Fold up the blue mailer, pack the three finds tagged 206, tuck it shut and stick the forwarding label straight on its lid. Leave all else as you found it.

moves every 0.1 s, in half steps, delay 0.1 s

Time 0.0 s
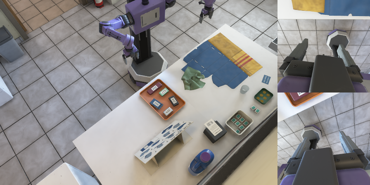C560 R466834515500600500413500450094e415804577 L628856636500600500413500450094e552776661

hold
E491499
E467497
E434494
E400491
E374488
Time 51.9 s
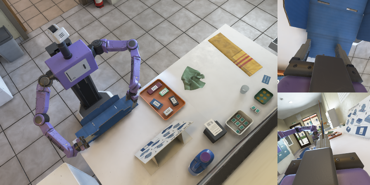C560 R399868377582467547555523420002e296863407 L457905457474594478435500576077e469832549

hold
R507508499500498503528
R500506500498498504536 L500528500500498503497
R472504481 L498500504502482509500e501506517
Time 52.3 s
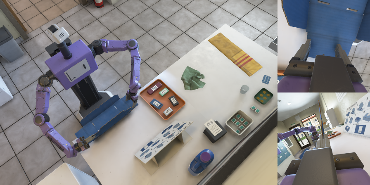C560 R399868377583468546554525420013e296863407 L457905457474594478435500576077e469832549

R443502464499502508506 L498468507504462515495
R436506477497508531500 L497456510507436525500
R447508514495512555504 L499450508508418532497
R464512551492516573500 L499466511510408535500
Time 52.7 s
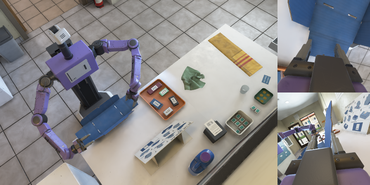C560 R394869373584471546553527419044e289860407 L457903457472593476426495567071e469831553

R476518566490518580504 L503476510510404535500e497494544
R482520571489520583500 L508484507512404537500
R482520568489520583504 L509486505511406540497
R479516570491520582500 L508486504513408546500
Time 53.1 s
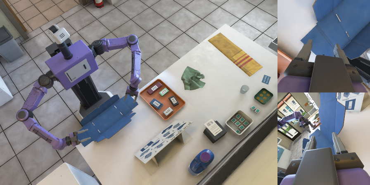C560 R387872383592518536526542413052e269844410 L457896459470588463405472510068e469829561

R476514570490520580504 L505490503514412550500
R481516569490522580500e501470502 L506492501515414554500
R490522567490526580500 L508496497516418559500
R522538569490538574500 L511496494517418560500e498512517
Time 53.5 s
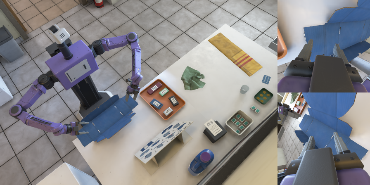C560 R384874394579556525498543410060e263835412 L458894459469583455421451464065e468828566

R556550570487552567500 L511498494517420563500e497510518
R586560575485560558500 L512498493517420563500e497508518
R597564576484564554500 L515500490516422564500
R595572575485564548500e723460478 L519500482514424566500
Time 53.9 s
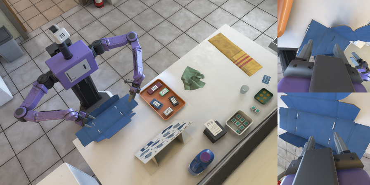C560 R390882408547588502456525414060e281831404 L460893458464575445477435427065e468830569

R585582568485558542500e717470506 L525502470512426567500
R557598549490540529500e659502516 L533508451513428571500
R528606526494520515500e590532513 L542514431513430574500
R505590506e531542503 L548516419511432575500
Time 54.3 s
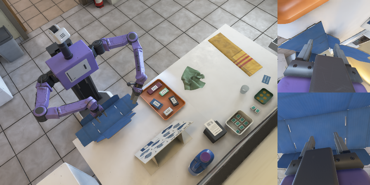C560 R406895420519596481426502433060e317825403 L464894454463565434538445425065e468831568

R497564500 L549516414511432575500
R497532500 L552516415510432574500
R497524500 L554516421511434571500
L541516442506454549500
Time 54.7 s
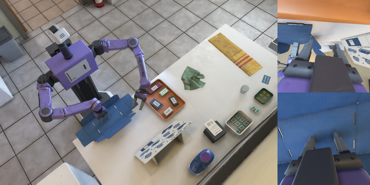C560 R406905421518596479424500435059e322830403 L472896440465553423583479448065e469834556

hold
L504502489499494506500
hold
hold
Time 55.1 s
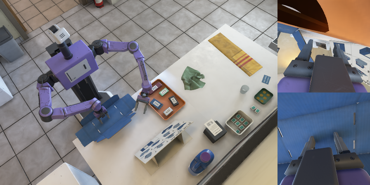C560 R406905421518596479424500435059e321830403 L477898433470548418594500466065e469837550

L503502498
hold
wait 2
B502500500
B503500500
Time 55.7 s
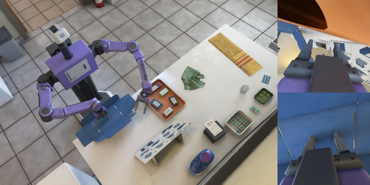C560 R406905421518596479424500435059e321830403 L477898433470548418594500466065e469837550

B504500500
B504500500
B505500500
B505500500
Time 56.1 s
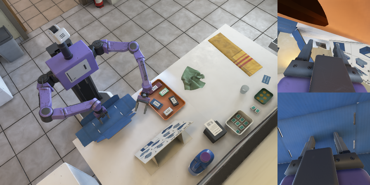C560 R407905420517596480424500435060e322830402 L478897432470548418594500466065e470837549

B506500500
B507500500
B508500500
B509500500
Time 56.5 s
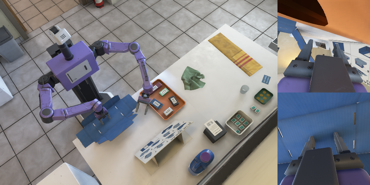C560 R408905419517597480424500435060e324830401 L479897430470548418594500466065e472837547

B509500500
B510500500
B510500500
B510500500
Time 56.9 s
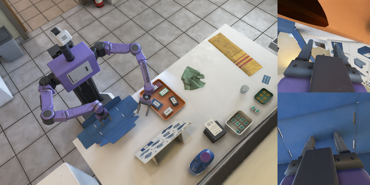C560 R410905416517597481424500435060e326830398 L482897427470548418594500466065e474837544

B510500500
B511500500
B512500500
B512500500
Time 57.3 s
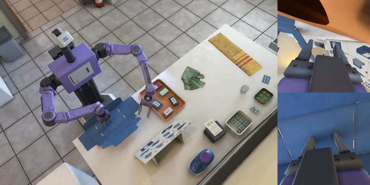C560 R414905413517597480424500435060e329830394 L485897424470548418594500466065e477837541

B512500500
B511500500
B511500500
B511500500
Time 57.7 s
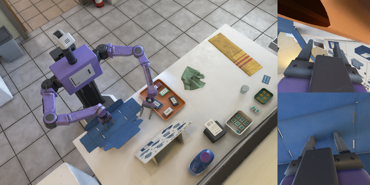C560 R417905409517597480424500435060e332830391 L488897420470548418594500466065e480837537

B512500500
B512500500
B511500500
B510500500
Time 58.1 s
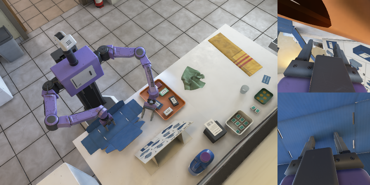C560 R420905405517597480424500435060e335830387 L491897416470548418594500466065e483837534

B510500500
B510500500
B509500500
B509500500
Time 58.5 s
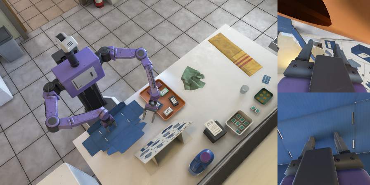C560 R422905402517597480424500435060e338830384 L494897413470548418594500466065e486837530

B508500500
B508500500
B507500500
B506500500
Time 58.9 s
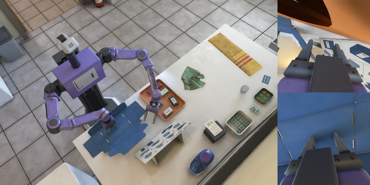C560 R424905400517597480424500435060e340830381 L496897411470548418594500466065e488837528

B505500500
B505500500
B504500500
B503500500
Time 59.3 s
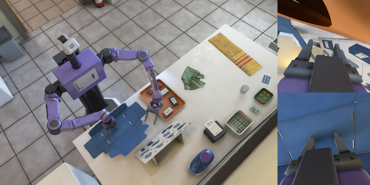C560 R426905398517597480424500435060e341830379 L497897409470548418594500466065e489837526

hold
hold
B502500500
B509500500
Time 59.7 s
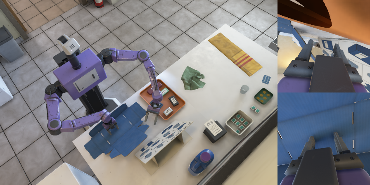C560 R426906397517597480424500435060e342830379 L498897408470548418594500466065e490837525

B516500500
B516500500
hold
hold
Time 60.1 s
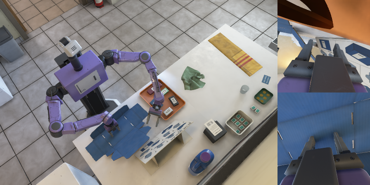C560 R430905393517597481424500435060e345830375 L501898404470548418594500466065e493837522

hold
hold
hold
R503504495500500500500 L521504494500494500500
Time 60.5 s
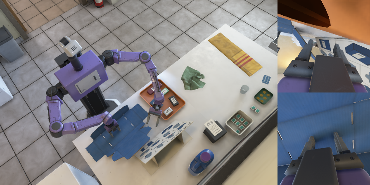C560 R430905393517596480424500435060e345830375 L501898404470548418594500466065e493837521

L530502489500490500500
R503504495500500500500 L506502469496490501500
L467500455491496505500
L435502470490506503500
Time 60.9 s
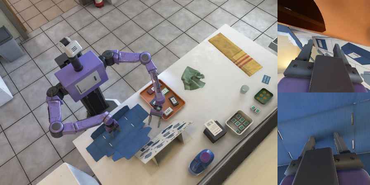C560 R431905392518596479424500434060e345830375 L504898401474547416595500470065e493837521

L429500501493512503500
L425502534496520501500
L419502549497526502500
L426502542494530502500
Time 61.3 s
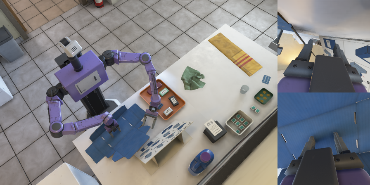C560 R431905392518596479424500435060e346830375 L491897402467543416593500463065e493839521

L438502524493532503500
L444504504489532506500
L444506494488534507500
L442506482485532510500e494540461
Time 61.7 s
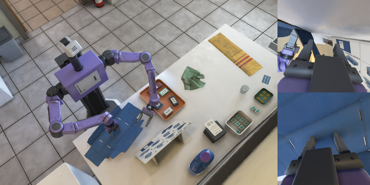C560 R431905392517596480424500435060e345830375 L481897406450537422585500447065e493841524

L443506477485532510500e491542453
L446506471487532510500e488542446
L451506467491530507500e485532440
L459504471494520505500e488520453
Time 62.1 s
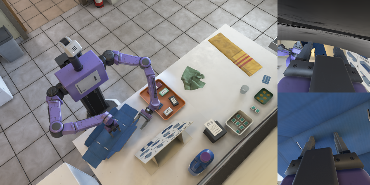C560 R431905392517596480424500435060e345830375 L471898403433528431572500431065e492847517

L468502479497510502479
L476500489500502500500
L484500493500500500473
L489500496
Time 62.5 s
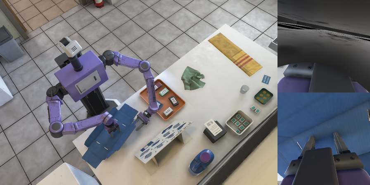C560 R431905392517596480424500435060e345830375 L466898399429525435567500426030e490850510

L494502499500500500476
hold
L500500503
L500500500
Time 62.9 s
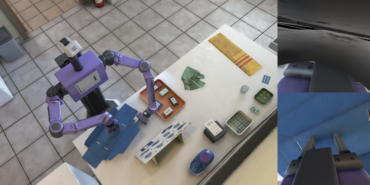C560 R431905392517596480424500435060e345830375 L465898399429525435567500426000e490849510

L502500499500500500530
L508502494
L515502493500500500540
L522502505500500500523
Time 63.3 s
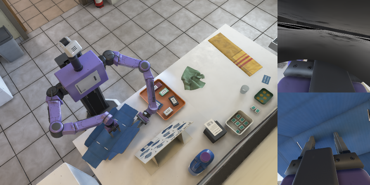C560 R431905392517596480424500435060e345830375 L465898399429526435568500426039e490849510

L534500524502498499520
L552500543510498490500
L559500558519500479500
L533500583518502478500
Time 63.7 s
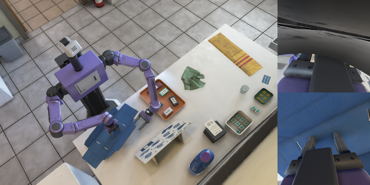C560 R431905392517596480424500435060e346830375 L472898403430530435568500427060e491848512

L493502610515504483503
L462502628510506490500e504470620
L451500634508506491500e493478626
L449500635508506494500
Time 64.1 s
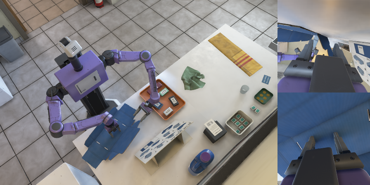C560 R431905392517596480424500435060e345830375 L471898422433542439567499426063e493840527

L447500635508506494500
L438500631506508495500
L428500624505510496503
L415500614503512498500
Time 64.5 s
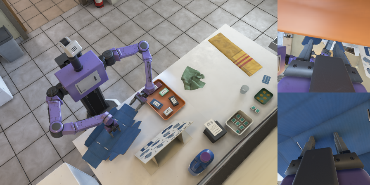C560 R431905392517596480424500435060e345830375 L461898446433548443565500424064e489837550

L410500602502512499500
L433500569
L465500533
hold
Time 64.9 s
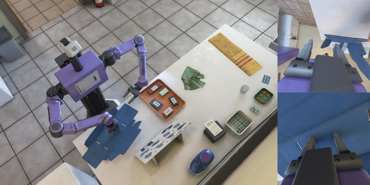C560 R431905392517596479424500435060e345830375 L448898462431549447561499421066e479838567

hold
hold
hold
hold
R499488498 L526498482500496500500
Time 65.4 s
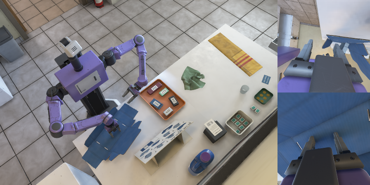C560 R431905392517596480424500435060e345830375 L447898462430549447560500420066e479838568

R496476498500498500500 L552494463500490500500
R474476490500486500500 L574490449500484500500
R448490483500472500500e426506485 L577490446501482502500
R426504477501464502500e408518484 L576492444501482502500
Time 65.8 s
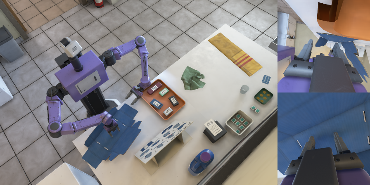C560 R428902391518596480427500431060e344828375 L456897456433548443565500424066e481838564

R424510476503462500500 L572494440500482500500
R448516483501474502500 L568496435499480498500e522496454
R474524490 L566500432499480498500e521502453
R494528499 L565504430500480500500
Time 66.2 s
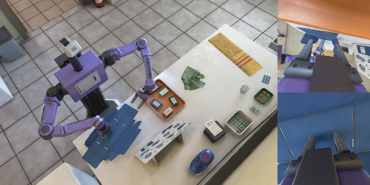C560 R417904388521597485441500419060e328831372 L467896447439548438571500430066e486836557

R501526502500500500500 L563506429500480500500
R507524502500502500500 L561506426500478500500
R511524504503506500500 L561506423500478500500
R522524508503514500500 L564506423500478500500
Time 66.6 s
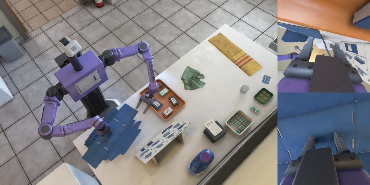C560 R417905387522596484443500418060e327832372 L479896433448548430580500440066e490836547

R537524514501520502500 L568508425500480500500
R549524517501526502500 L569508427500480500500
R553524519501528502500e567508507 L569510427500480500500e508512443
R549524517501530502500 L568510425500478500500
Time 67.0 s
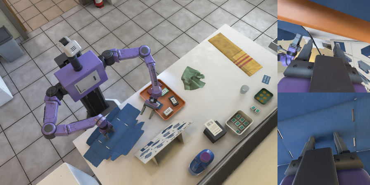C560 R422905390519597483434500425060e334831373 L490897420456548424587500450066e492836536

R545524515500526500500 L567510423500478500500
R539524510500522500500 L565508425500478500500
R529524508500516500500 L561508428500480500500
L544508449
